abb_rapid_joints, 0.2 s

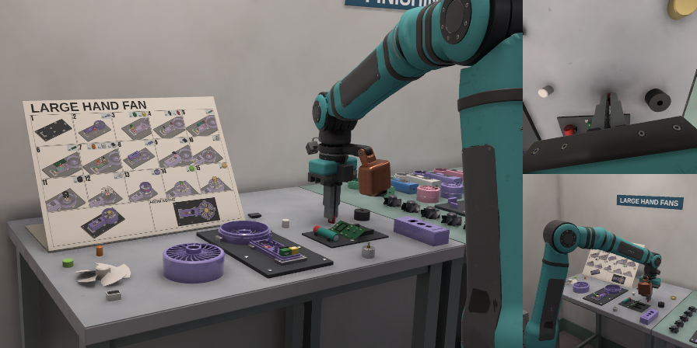R joints -6 8 105 0 67 153, 707 70 24, 0 0 -100, 55 -83 0, 5. Camera -556 429 373, 97 -15 -20, -15 -99 2
MoveAbsJ [-6.2,7.7,105.2,-0.1,66.9,152.8], vmax, fine, tool0;
g_MoveTo 4.6;

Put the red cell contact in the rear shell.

MoveAbsJ [-6.8,6.9,104.8,-0.1,68.2,150.9], vmax, fine, tool0;
g_MoveTo 0.0;
